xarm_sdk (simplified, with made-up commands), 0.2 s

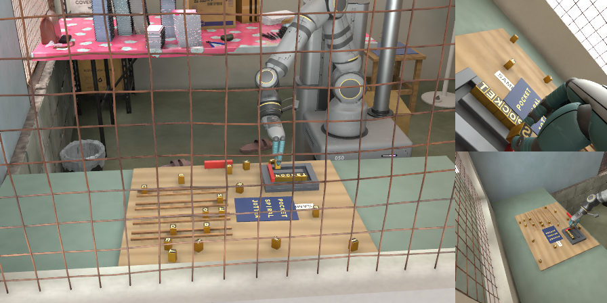R 374 -270 76, 17 0 -98, 98 -1 17, 5, tips 13 26 104, 14 50 105, 5 38 53. Base. Camera 1624 -495 743, -89 7 -45, 8 100 -1
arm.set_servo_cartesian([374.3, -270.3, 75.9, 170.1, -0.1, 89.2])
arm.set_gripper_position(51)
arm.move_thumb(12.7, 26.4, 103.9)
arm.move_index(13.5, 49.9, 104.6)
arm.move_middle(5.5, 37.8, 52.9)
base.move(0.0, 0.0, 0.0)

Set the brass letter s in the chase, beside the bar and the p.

arm.set_servo_cartesian([375.1, -270.2, 68.8, 170.3, 0.3, 87.7])
arm.set_gripper_position(0)
arm.move_thumb(13.7, 38.5, 100.3)
arm.move_index(15.0, 38.8, 100.4)
arm.move_middle(5.5, 37.8, 52.8)
base.move(-0.1, 0.0, 0.0)
